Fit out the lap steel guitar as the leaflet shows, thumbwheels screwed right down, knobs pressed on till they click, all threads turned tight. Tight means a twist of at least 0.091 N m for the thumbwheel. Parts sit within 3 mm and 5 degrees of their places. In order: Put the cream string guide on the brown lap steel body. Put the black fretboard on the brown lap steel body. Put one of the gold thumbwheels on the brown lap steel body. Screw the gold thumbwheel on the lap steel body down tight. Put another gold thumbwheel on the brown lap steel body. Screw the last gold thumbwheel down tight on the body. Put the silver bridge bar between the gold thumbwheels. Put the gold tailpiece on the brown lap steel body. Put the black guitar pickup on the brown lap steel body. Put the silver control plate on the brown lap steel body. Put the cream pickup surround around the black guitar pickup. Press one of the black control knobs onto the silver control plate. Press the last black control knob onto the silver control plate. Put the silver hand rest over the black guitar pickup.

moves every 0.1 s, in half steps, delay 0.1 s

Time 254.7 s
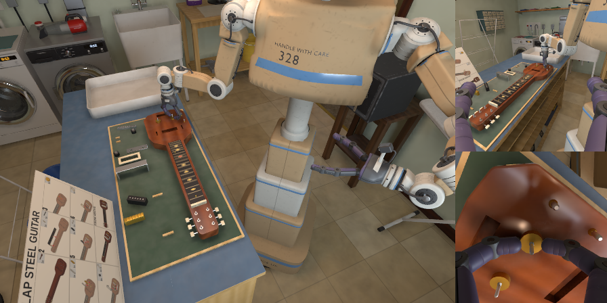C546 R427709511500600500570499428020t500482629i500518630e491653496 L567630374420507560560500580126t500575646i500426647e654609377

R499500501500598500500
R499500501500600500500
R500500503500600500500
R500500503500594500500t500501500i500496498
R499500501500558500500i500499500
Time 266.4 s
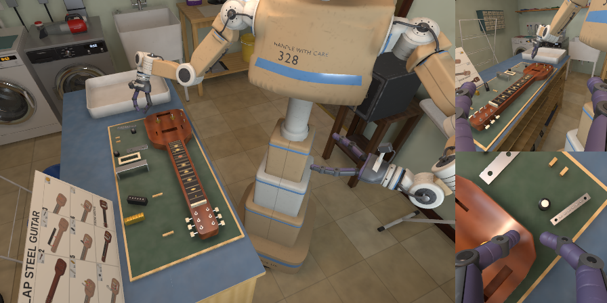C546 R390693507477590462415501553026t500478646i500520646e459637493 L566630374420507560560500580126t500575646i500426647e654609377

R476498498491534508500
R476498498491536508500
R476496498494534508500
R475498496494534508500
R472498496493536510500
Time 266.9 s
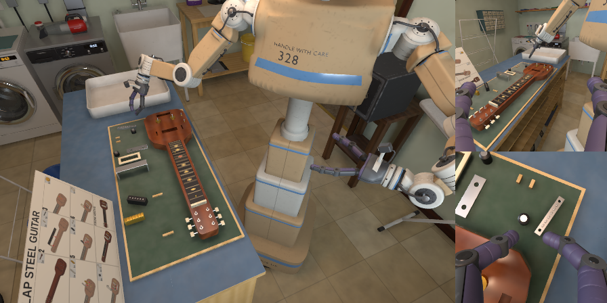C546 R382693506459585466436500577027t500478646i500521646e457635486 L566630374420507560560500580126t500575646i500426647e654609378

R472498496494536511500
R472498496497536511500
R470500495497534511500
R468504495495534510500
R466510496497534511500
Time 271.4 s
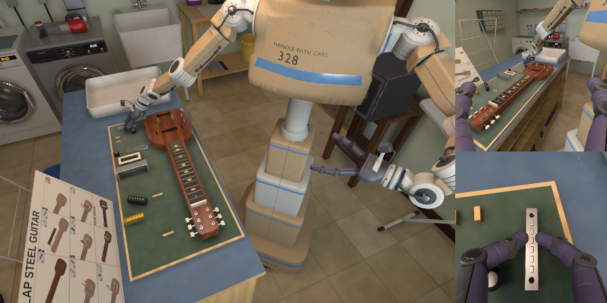C546 R367716504435575488481500598007t500489644i500512646e454632486 L566630374420507560560500580126t500575646i500426647e654609378

R503492503
R503472503
R503446500
R507422499
R514410500500498500500
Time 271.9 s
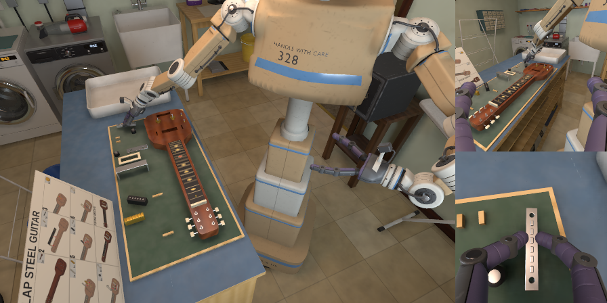C546 R367709504435575488481500598007t500489644i500512646e454629477 L566630374420507560560500580126t500575646i500426647e654609378

R541418503500496500500
R568434505499492501500
R589460504499488501500
R599484506500486500500
R603496508500486500500
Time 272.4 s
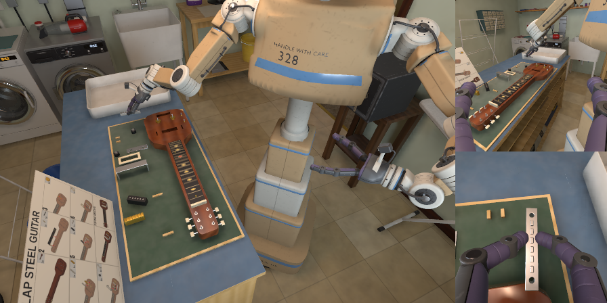C546 R382693505435574484475499597007t500489644i500512646e463631464 L566630374420507560560500580126t500575646i500426647e654609378

R606500508499486499500
R600500508499486499500
R595500508499488499500
R585504506499490499500
R572508504499492499500
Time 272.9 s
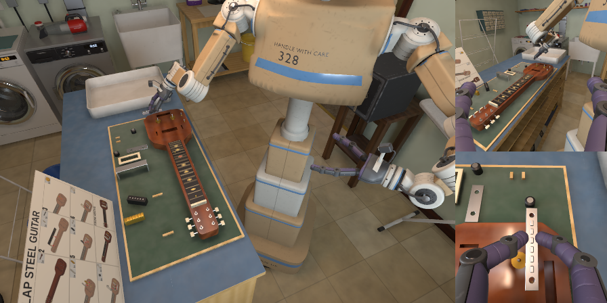C546 R409693506437574476464500593007t500489644i500512646e466630459 L567630374420507560560500580126t500575646i500426647e654609378

R548516504
R531520504
R514514503500498500500
hold
hold
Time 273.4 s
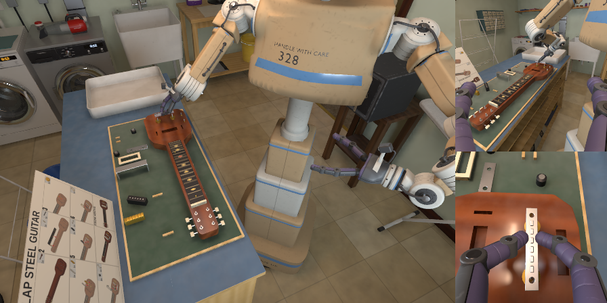C546 R417697507438574474461500592007t500489644i500512646e464629460 L567630374420507560560500580126t500575646i500426647e654609378

hold
hold
hold
R503498503
R503500503
hold
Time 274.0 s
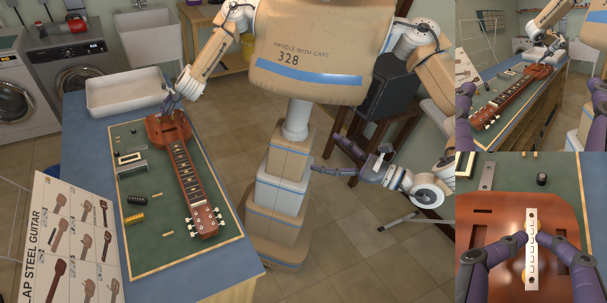C546 R418697507438574474461500592007t500489644i500512646e464629460 L567630374420507560560500580126t500575646i500426647e654609378

hold
hold
R500498503501502499500
R500498503501506499500
R500500503t500528483i500457468
R500504503500504500500
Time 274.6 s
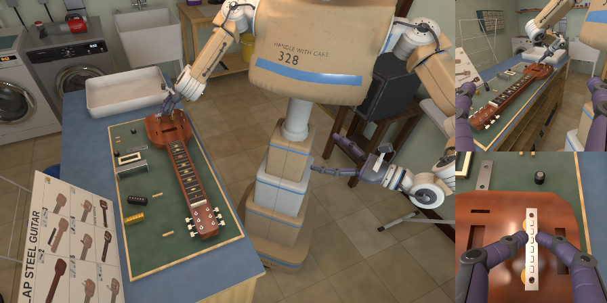C546 R417697507438575476464499593007t500489644i500512646e464629460 L567630374420507560560500580126t500575646i500426647e654609378

R501508501
R501508501
R501508501
R501508501
R504508502
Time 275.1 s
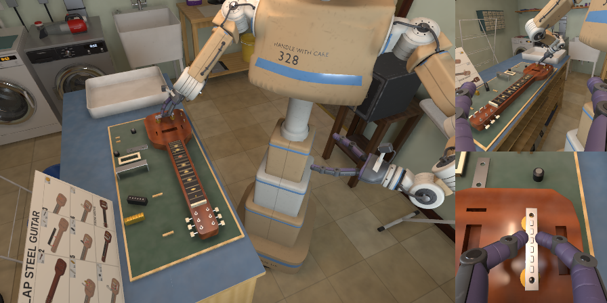C546 R417700507438575477465499594007t500489644i500512646e463628461 L567630374420507560560500580126t500575646i500426647e654609378

R503510503
R501508501
R501508501
R501508501
R501508501
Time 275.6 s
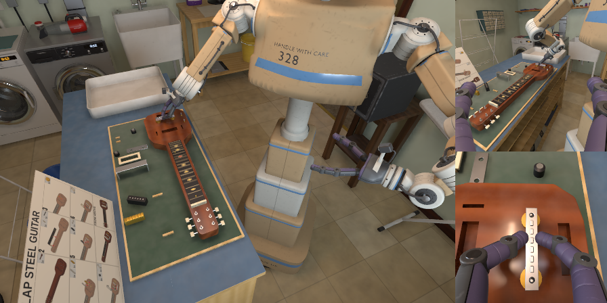C546 R417703507438575477465499594007t500489644i500512646e462628462 L567630374420507560560500580126t500575646i500426647e654609378

R501506501
R501498501
R501496501
hold
hold
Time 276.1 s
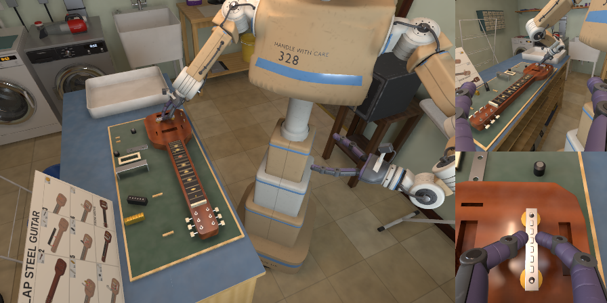C546 R417704507438575477465499594007t500489644i500512646e462628462 L567630374420507560560500580126t500575646i500426647e654609378

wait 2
Rt500526486i500460472
R503498503t500512495i500480491
Rt500499500i500500501
Rt500498500i500502500
Rt500496500i500504500
Rt500498499
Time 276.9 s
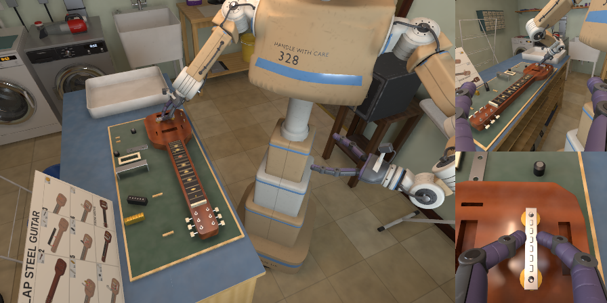C546 R417704507438575477465499594012t500486645i500514646e462628462 L567630374420507560560500580126t500575646i500426647e654609378

hold
Rt500498500i500502500
Rt500497501i500502500
R501482501i500502500
R501462501t500498501i500502500
R501448501
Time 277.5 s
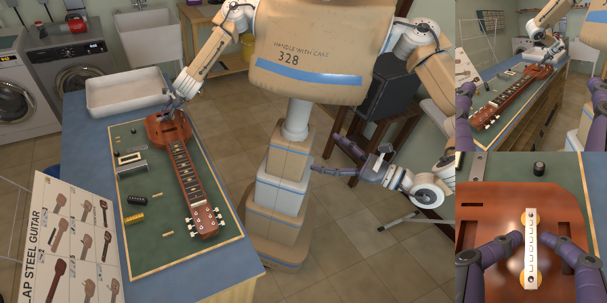C546 R417701507438575477465499594020t500481645i500518646e463629460 L566630374420507560560500580126t500575646i500426647e654609378

R500444500
R500458500
Rt500499500
hold
R500498503
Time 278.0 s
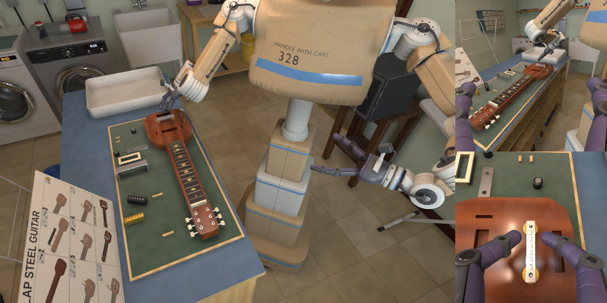C546 R417692507438575477465499594022t500480646i500519646e467630458 L567630374420507560560500580126t500575646i500426647e654609378

hold
B503502497
B509507491
B516513483
B523519475
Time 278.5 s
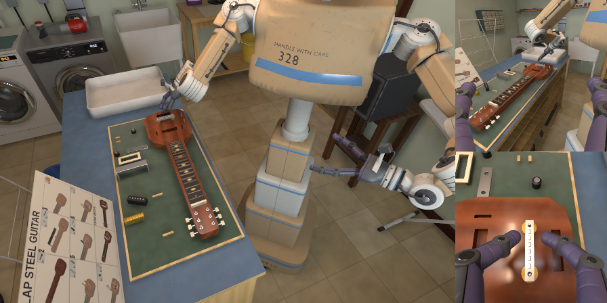C546 R418692507437575478466500594023t500480646i500519646e467629456 L565630372421507561561500579126t500575646i500426647e653608371

B531524468
B536528464
B540531459
B543533456
B545534455
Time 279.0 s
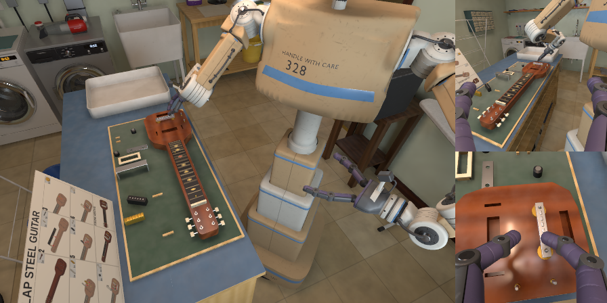C546 R430692504435575487479499598023t500480646i500519646e472629447 L558630350430507571571500570126t500575646i500426647e643608337

B544533456
B542532457
B537528462
B532525467
B526520474
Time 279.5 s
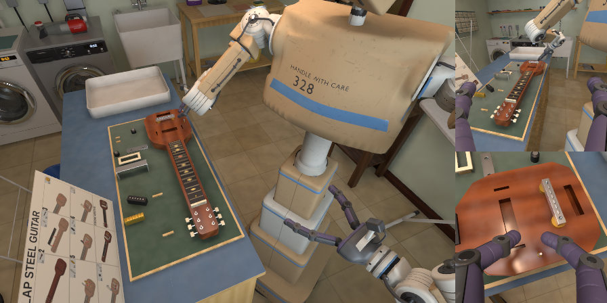C546 R442692499434575497494499600023t500480646i500519646e474629437 L545630327442507581581499558126t500575646i500426647e628609302

B518514481
B510508489
hold
hold
hold
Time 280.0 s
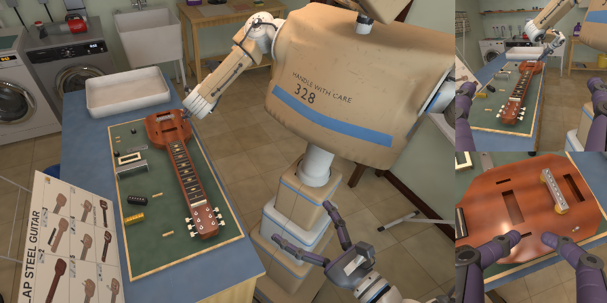C546 R446692497434575500499499600023t500480646i500519646e475630435 L540630321446507584584500554126t500575646i500426647e624609294

hold
hold
hold
hold
hold
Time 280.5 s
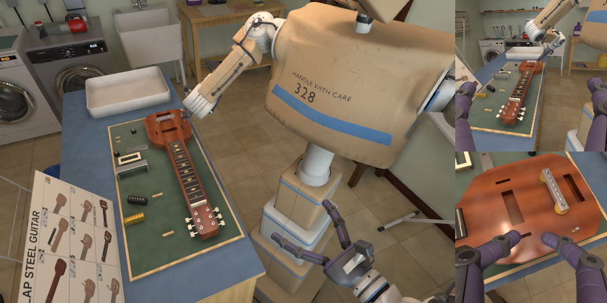C546 R446692497434575500499499600023t500480646i500519646e475629434 L540630321446507584584500554126t500575646i500426647e624609294

R503466503
R501434501
R501430499
R501444499
R501466501
